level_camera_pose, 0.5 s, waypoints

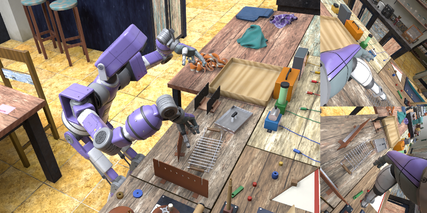R 65 897 974, 37 87 -33, 33 21 92, 96, tips 15 -12 123, 23 106 124, 6 106 125, -10 40 67. L 114 802 1432, 21 42 -88, -91 -24 -33, 96, tips 15 12 123, 23 -106 124, 6 -106 125, -10 -40 67. Base. Camera 1153, -5 60 80, 100 8 0
R516724493537587467533521592096t500500500i500500500m500500500r500500500 L528700608521542412409476467096t500500500i500500500m500500500r500500500 B500500500

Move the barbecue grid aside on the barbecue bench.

R523736501520592466537524589096 L528700608521541412409476467096i499500500
